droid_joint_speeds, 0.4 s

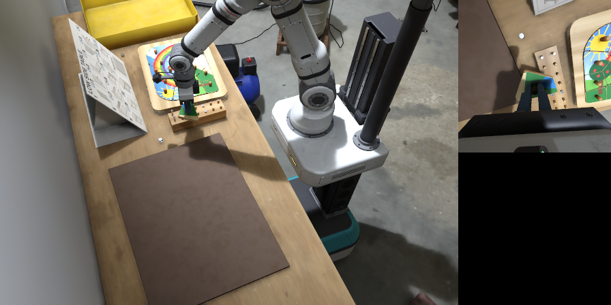R joints 23 19 122 1 40 -11, 454 -168 995, 0 1 -100, -22 -98 -1, 11. Torso joints 543. Base. Camera 652 827 2078, -20 -56 -80, -94 34 -1

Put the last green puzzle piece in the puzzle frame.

[0.56, 0.06, -0.09, -0.01, 0.02, -0.53, 1.00, 0.000, 0.000, 0.000, 0.000]
